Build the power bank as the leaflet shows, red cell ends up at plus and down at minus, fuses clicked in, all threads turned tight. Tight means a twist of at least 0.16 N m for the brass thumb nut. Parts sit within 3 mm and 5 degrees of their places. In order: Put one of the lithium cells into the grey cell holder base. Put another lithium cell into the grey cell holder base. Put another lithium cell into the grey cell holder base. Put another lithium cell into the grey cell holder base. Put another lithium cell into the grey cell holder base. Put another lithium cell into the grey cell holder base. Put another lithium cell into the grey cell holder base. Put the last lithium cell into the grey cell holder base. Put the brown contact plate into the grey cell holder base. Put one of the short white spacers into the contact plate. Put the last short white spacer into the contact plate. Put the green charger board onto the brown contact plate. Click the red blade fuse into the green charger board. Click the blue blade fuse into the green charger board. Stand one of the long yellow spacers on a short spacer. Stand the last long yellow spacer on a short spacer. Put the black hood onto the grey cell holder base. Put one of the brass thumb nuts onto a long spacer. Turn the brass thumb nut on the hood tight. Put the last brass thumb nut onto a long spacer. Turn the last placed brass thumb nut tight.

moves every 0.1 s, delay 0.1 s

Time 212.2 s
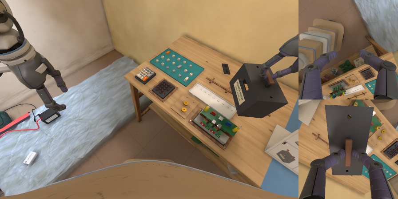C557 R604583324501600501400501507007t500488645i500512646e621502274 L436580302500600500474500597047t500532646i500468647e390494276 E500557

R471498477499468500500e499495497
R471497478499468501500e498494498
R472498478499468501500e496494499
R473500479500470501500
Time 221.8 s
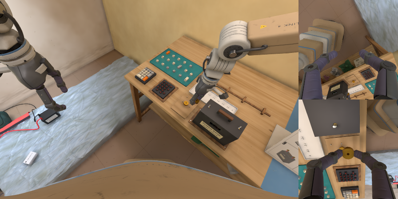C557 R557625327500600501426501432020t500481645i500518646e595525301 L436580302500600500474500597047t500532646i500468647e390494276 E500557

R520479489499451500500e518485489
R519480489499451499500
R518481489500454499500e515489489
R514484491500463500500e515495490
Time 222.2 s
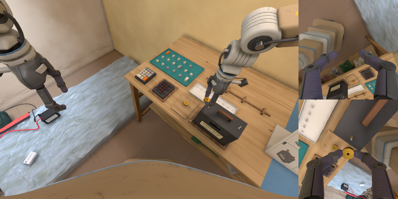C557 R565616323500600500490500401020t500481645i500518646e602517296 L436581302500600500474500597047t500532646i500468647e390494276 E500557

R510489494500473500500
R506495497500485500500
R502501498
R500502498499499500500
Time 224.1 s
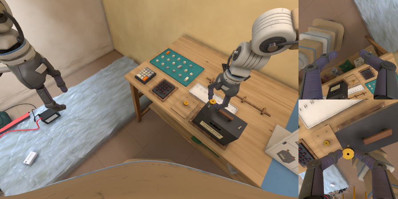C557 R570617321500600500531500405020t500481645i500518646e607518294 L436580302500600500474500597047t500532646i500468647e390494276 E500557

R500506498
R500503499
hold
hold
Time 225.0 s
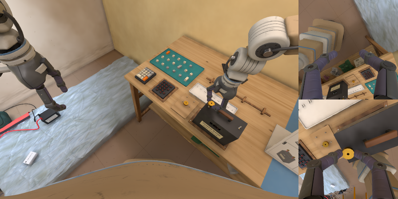C557 R570621321500600501531501405020t500481645i500518646e607520294 L436580302500600500474500597047t500532646i500468647e390494276 E500557

R500504499
R500503499
R500501499
hold
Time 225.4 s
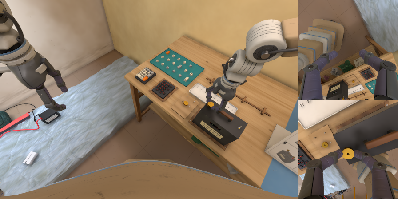C557 R570623321500600501531501405020t500481645i500518646e607522295 L436580302500600500474500597047t500532646i500468647e390494276 E500557

hold
R500502499500502500500
R500505499500505500500
R500504499500510500500
R501501499500517500500
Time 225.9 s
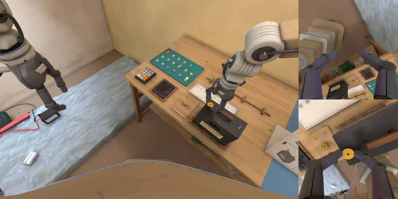C557 R570624321500600501528501404020t500481645i500518646e607523295 L436580302500600500474500597047t500532646i500468647e390494276 E500557

R501499499500533500500
R500499499500549500500
R500499499500557500500e500506501
R500499499500559500500
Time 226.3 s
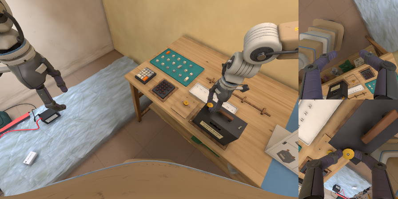C557 R570625321500600501484501401020t500481645i500518646e608525295 L436580302500600500474500597047t500532646i500468647e390494276 E500557

R500499499500559500500
R500499499500560500500
R501499499500560500500e499506501
R501499499500558500500
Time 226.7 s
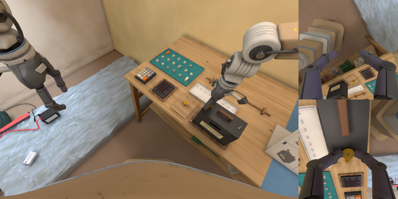C557 R570624321501600500414501448020t500481645i500518646e608528295 L436580302500600500474500597047t500532646i500468647e390494276 E500557

R500499499501559500500
R500499499501560500500
R500499499500560500500e499504501
R501499499500559500500e499499501
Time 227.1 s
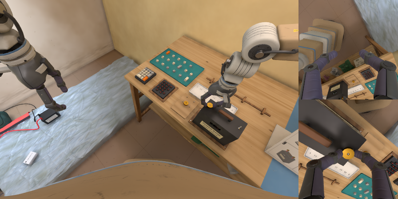C557 R570625321501600500405501530020t500482645i500518646e609532295 L436580302500600500474500597047t500532646i500468647e390494276 E500557

R501499500500558500500
R501499499500558500500e501505500
R501499499500560500500
R501499499501554500500
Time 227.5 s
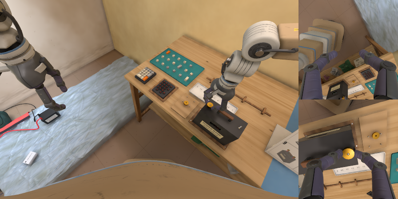C557 R570624321501600499461501592020t500482645i500518646e609532295 L436580302500600500474500597047t500532646i500468647e390494276 E500557

R501499499501534500500
R501499499500514500500
hold
hold
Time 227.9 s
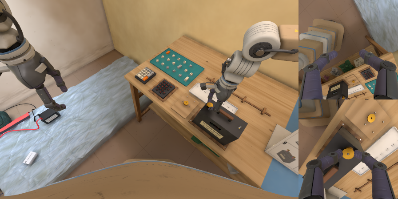C557 R570624321500600499512501599020t500481645i500518646e610534294 L436580302500600500474500597047t500532646i500468647e390494276 E500557

Rt500509497i500488496
R501498499500495500500t500503499i500496499e499494502
R500496499501477500500t500499500i500501500e495484502
R500495499501457500500t500497500i500503500e495484502
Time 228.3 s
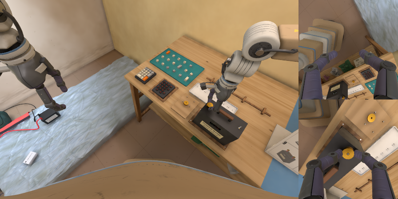C557 R570624321500600499510501599021t500481645i500518646e610534295 L436580302500600500474500597047t500532646i500468647e390494276 E500557

R500494499501446500500e499487500
R500494498500445500500i500502500e499492500
R500496498500445500500e496494501
R499497499500446500500i500501500e498497501
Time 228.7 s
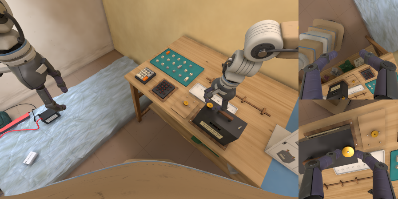C557 R570623321500600500444500583026t500478645i500521646e609528294 L436580302500600500474500597047t500532646i500468647e390494276 E500557

R500499499500446500500t500499500i500502500
R500499498499444500500
R500499498500445500500e494493502
R500498499500445500500
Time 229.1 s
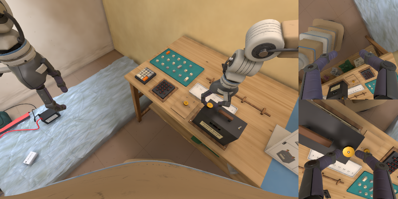C557 R570623321500600500402500519029t500477645i500522646e609527295 L436581302500600500474500597047t500532646i500468647e390494276 E500557

R500498499500445500500
R500499499500444500500t500499500
R500499498500445500500e493491502
R500499498500445500500
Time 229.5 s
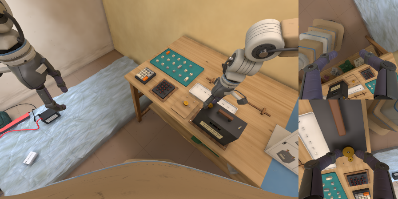C557 R570623321500600500418499443030t500477645i500523646e607524295 L436580302500600500474500597047t500532646i500468647e390494276 E500557

R500500499501446500500e498500501
R500502499501446500500e501508501
R501503499500444500500
R501503498500449500500
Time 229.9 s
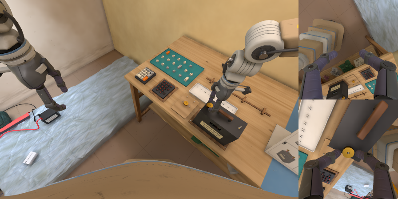C557 R570623321500600500484500401030t500476645i500523646e607523295 L436580302500600500474500597047t500532646i500468647e390494276 E500557

R500502499500467500500e500504501
R500500499501487500500
hold
hold
